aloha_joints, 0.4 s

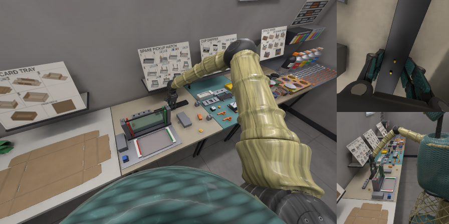R joints 107 22 34 83 120 46 -64, 841 -185 21, 0 0 -100, 97 25 0, 50. Torso joints 775. Base. Head -11 48. Camera 128 -16 762, 65 -13 -75, -19 -98 0
[1.859, 0.381, 0.596, 1.444, 2.089, 0.799, -1.110, 0.44, 0.775, 0.000, 0.000, 0.000, -0.191, 0.841]

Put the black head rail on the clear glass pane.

[1.901, 0.384, 0.591, 1.463, 2.114, 0.818, -1.119, 0.34, 0.774, 0.000, 0.000, 0.000, -0.191, 0.841]
